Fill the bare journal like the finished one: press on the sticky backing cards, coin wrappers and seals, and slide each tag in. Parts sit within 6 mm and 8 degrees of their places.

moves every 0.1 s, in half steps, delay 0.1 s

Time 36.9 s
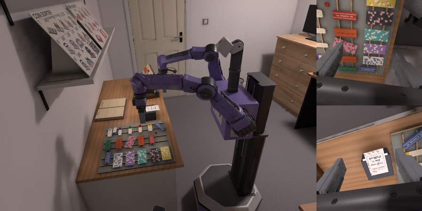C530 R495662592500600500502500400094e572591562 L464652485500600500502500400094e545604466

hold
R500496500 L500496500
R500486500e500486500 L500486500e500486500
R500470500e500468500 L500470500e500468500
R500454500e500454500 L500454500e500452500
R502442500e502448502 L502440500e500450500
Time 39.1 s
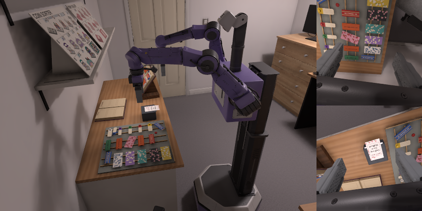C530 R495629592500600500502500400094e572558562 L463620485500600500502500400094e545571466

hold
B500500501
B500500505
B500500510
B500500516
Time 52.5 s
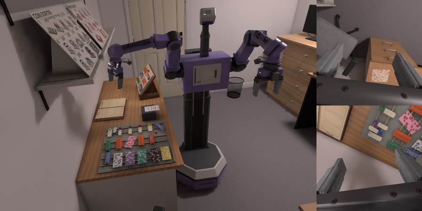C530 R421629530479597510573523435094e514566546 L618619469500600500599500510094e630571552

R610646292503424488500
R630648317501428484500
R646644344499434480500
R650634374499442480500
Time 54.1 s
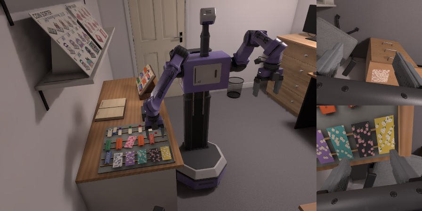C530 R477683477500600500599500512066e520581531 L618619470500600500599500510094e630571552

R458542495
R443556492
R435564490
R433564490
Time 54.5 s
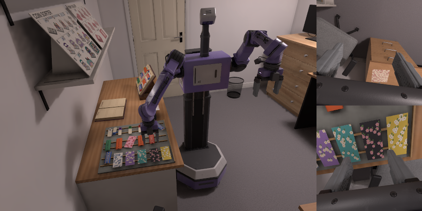C530 R468693475500600500599500512066e512588526 L618619470500600500599500510094e630571552

R437560492
R447550494
R458540497
R470528496
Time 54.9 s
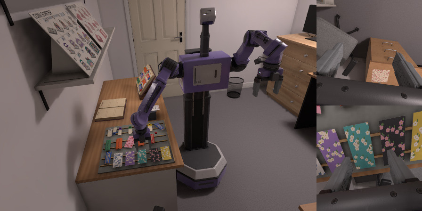C530 R458702474500600500599500512066e503596522 L618619469500600500599500510094e630571552

R480520497
R490510499
hold
hold
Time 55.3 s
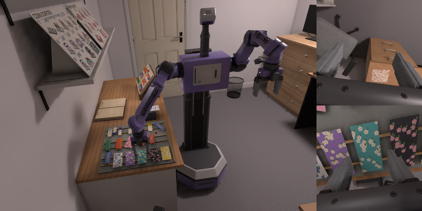C530 R455705474500600500599500512066e501598522 L618619469500600500599500510094e630571552

hold
hold
R500518500500500500496e501518492
R500538498
R500548500
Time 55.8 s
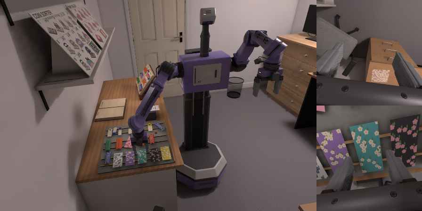C530 R455708474500600500599500512062e501601521 L618619470500600500599500510094e630571552

R500544500
R500532500
R500522500
R500512500
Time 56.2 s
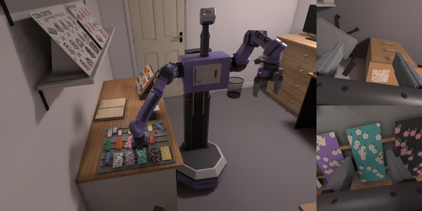C530 R455715473500600500599500512062e500605519 L618619470500600500599500510094e630571552

R500506500
hold
hold
R500500500500500500489
hold
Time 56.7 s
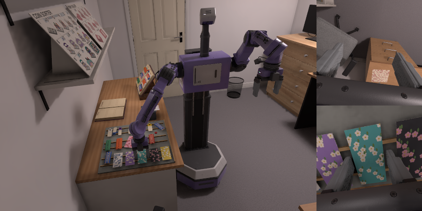C530 R455716473500600500599500512062e499606519 L618619470500600500599500510094e630571552

hold
hold
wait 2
R500486502
R498470504
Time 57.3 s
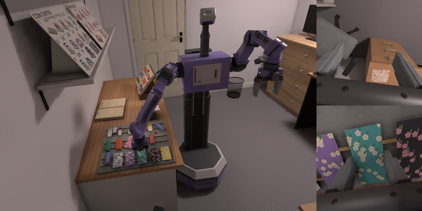C530 R455715474500600500599500512053e499605519 L618619469500600500599500510094e630571552

R491450513
R480442529
R462444555e492448523
R445456580e480450525
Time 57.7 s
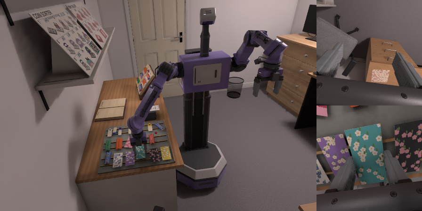C530 R451706478500600499599500512053e499597522 L618619469500600500599500510094e630571552

R434474595502502500500e468458526
R430488599e456468525
R429498601e450476525
R429500601500502500500e448480528
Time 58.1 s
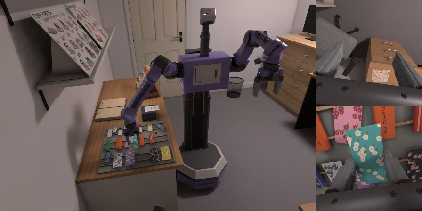C530 R439702496500600500599500511053e492590527 L618619470500600500599500510094e630571552

R429500601e446484530
R429500601500502500500e444488530
R429500601
R431500601
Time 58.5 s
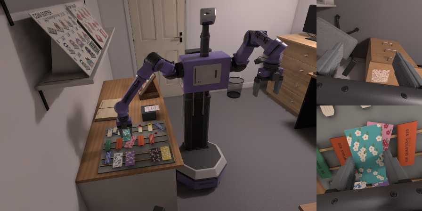C530 R426702514500600499599500510053e481587533 L618619470500600500599500510094e630571552

R431500601502502500500
R429500601
R429500601e444506538
R429500601500502502500e445508540
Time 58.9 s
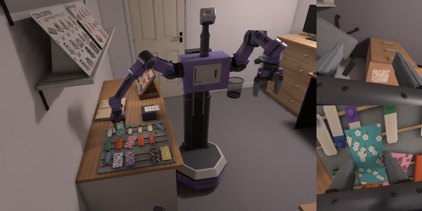C530 R413702533501600500600499510053e470587541 L618619470500600500599500510094e630571552

R429500601e447510542
R431500601e445514544
R429500601500502500500e447520546
R429500601
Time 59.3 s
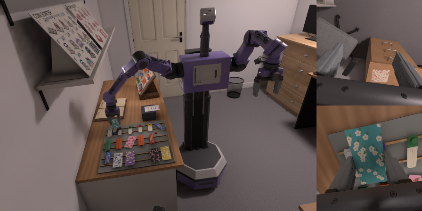C530 R399702551500600500600500509053e460589549 L618619470500600500599500510094e630571552

R429500601
R429500601
R431500601
R431500601500502502500
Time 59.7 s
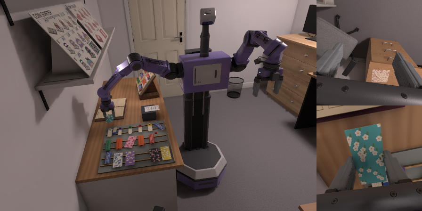C530 R386702570501600499600499508053e450595559 L618619470500600500599500510094e630571552

R429500601
R431502601
R434506595500502500500
R440510586
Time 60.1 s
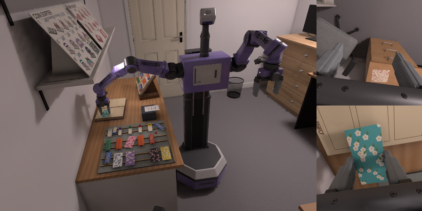C530 R373703588501600499600499507053e442604570 L618619470500600500599500510094e630571552

R449512572
R458514557e480564535
R470514538e489552521
R482514525
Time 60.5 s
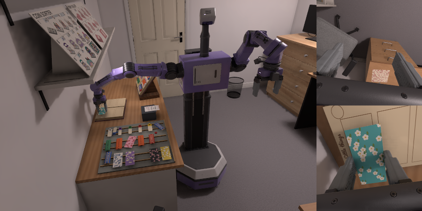C530 R365705600501600499600499506053e438616577 L618619470500600500599500510094e630571552

R491508513
hold
hold
hold
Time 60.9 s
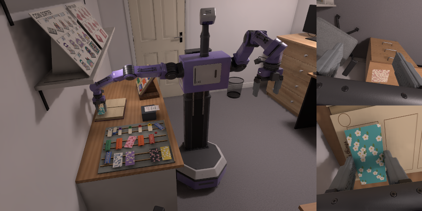C530 R364706601500600499600500506053e438619578 L618619470500600500599500510094e630571552

hold
R498510500
R498520500
R498526500
R498524498502500502500
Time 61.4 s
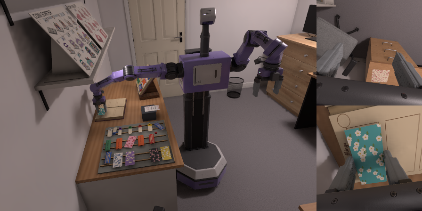C530 R364709601500600499600500506053e437621580 L618619470500600500599500510094e630571552

R500518500
R500512500
hold
R500502500500500500504
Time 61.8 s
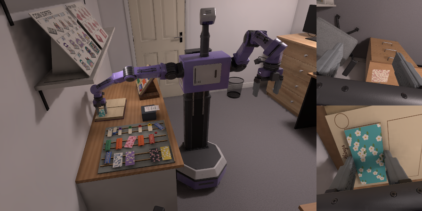C530 R364712601500600500600500506053e437622580 L618619470500600500599500510094e630571552

hold
hold
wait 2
R500496500
R500492500
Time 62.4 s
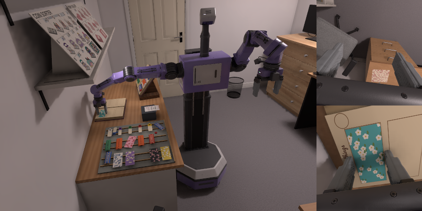C530 R364712601500600500600500506057e437622580 L618619470500600500599500510094e630571552

R500490500
R500492502
hold
hold
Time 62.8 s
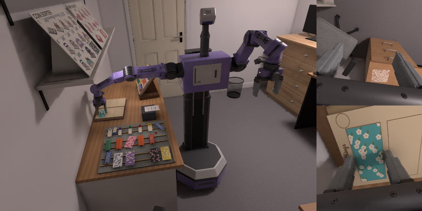C530 R364711601500600500600500506057e437621580 L618619470500600500599500510094e630571552

hold
R500500500500500500479
hold
hold
hold
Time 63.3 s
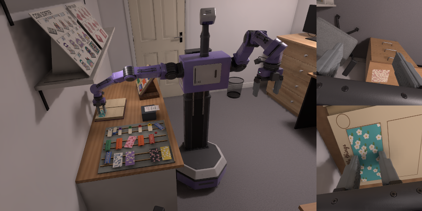C530 R364711601500600500600500506036e437621580 L618619470500600500599500510094e630571552

R500504500
R500510500
R500512500
R500510500
hold
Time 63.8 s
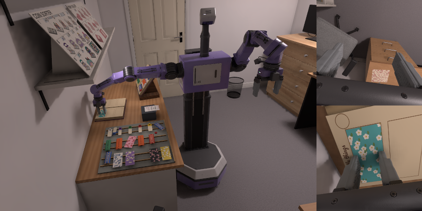C530 R364712601500600500600500506036e437622580 L618619470500600500599500510094e630571552

hold
hold
R500494500
R502478498500500500529
R513460483
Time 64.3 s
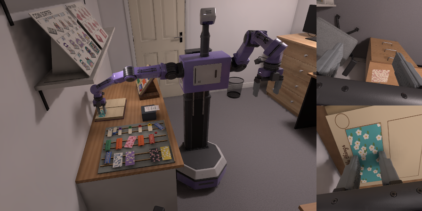C530 R364711601500600500600500506053e437621580 L618619470500600500599500510094e630571552

R530448462500502500500
R550454434500504500500
R564468415500504500500
R573484401500504498500
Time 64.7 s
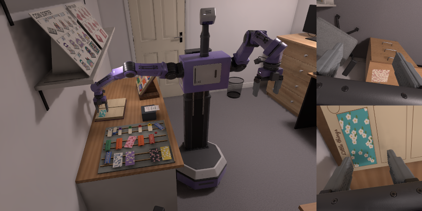C530 R371703591499600500600501504065e441607570 L618619470500600500599500510094e630571552

R575494399500506498500
R577500397
R577500397500506498500e550456437
R577500397e554464436
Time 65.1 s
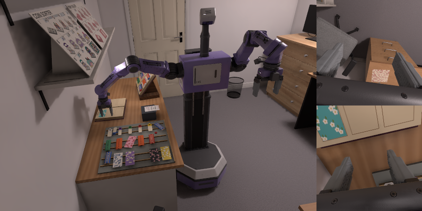C530 R385702572499600500600501501065e450596558 L618619470500600500599500510094e630571552

R577500397500506498500
R577500399
R575500399500506500500
R575500399498506500500
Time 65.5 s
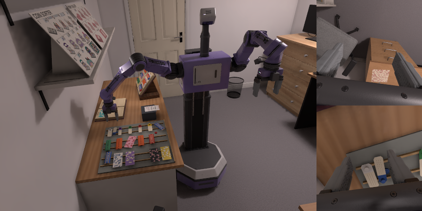C530 R399702554500600501600500498065e461591547 L618619469500600500599500510094e630571552

R575500399e561484452
R575498397500504498500
R575498399500506498500
R575500397
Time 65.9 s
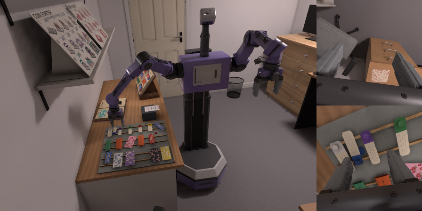C530 R412702535500600500600500495065e472588538 L618619470500600500599500510094e630571552

R575502401500506500500
R570502405500504500500e562504462
R564504413500504500500e556508466
R553506426498504498500e544510473
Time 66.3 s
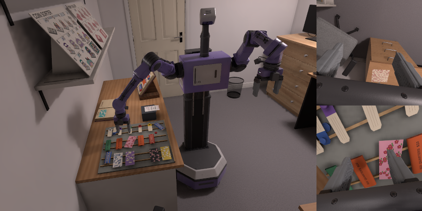C530 R426703517499600501600501492065e483588531 L618619470500600500599500510094e630571552

R544508439e533510480
R531508458
R522510472
R511506485
